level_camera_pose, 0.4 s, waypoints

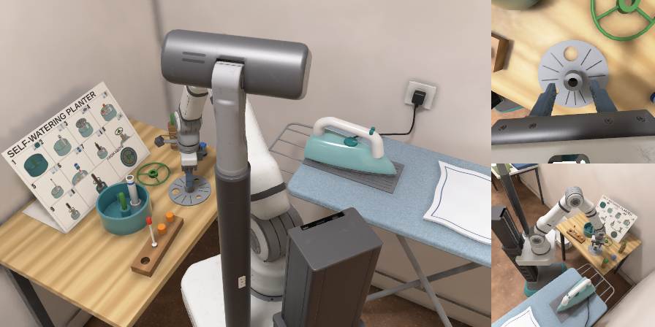R -193 1045 1094, -8 100 -2, -16 1 99, 54. Base. Camera 1107, -1 67 74, 100 1 0
R452761523492600498484501599054 B500500500

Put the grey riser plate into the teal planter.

R452771524492600498483501599054
